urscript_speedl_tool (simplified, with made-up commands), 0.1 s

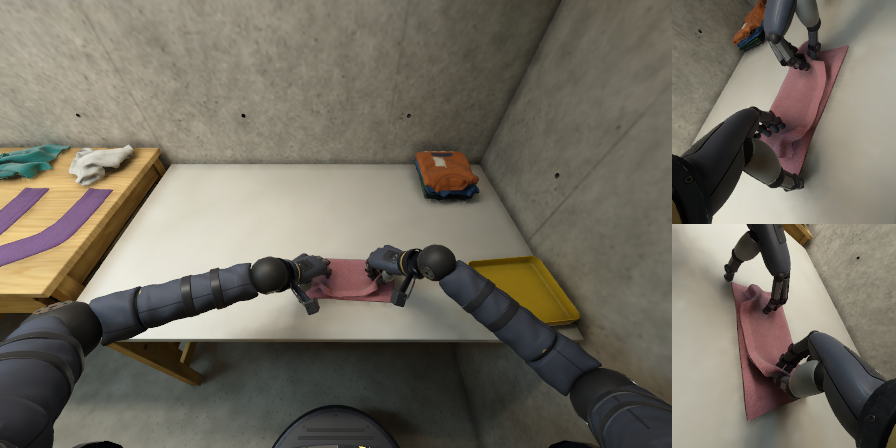R 115 633 359, 1 100 8, -75 -4 66, 6, tips 15 36 125, 21 58 125, 4 57 125, -12 53 122, -28 54 109. L -59 647 343, -3 100 5, -66 2 -75, 82, tips 15 2 125, 21 -95 125, 4 -95 125, -12 -95 121, -27 -94 107. Base. Head 0 49. Camera 668, 0 75 66, 100 0 0

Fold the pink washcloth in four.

right: speedl(in_tool([-0.010, 0.007, -0.037, 0.35, 0.00, -0.02]), a=5)
right: rq_move(243)
right: set_thumb([0.000, 0.000, 0.000])
right: set_index([0.000, 0.000, 0.000])
right: set_middle([0.000, 0.000, 0.000])
right: set_ring([0.000, 0.000, 0.000])
right: set_little([0.000, 0.000, 0.000])
left: speedl(in_tool([0.000, 0.000, 0.000, 0.00, 0.00, 0.00]), a=5)
left: rq_move(37)
left: set_thumb([0.000, 0.000, 0.000])
left: set_index([0.000, 0.000, 0.000])
left: set_middle([0.000, 0.000, 0.000])
left: set_ring([0.000, 0.000, 0.000])
left: set_little([0.000, 0.000, 0.000])
set_base([0.000, 0.000, 0.00])
set_head([0.00, 0.00])
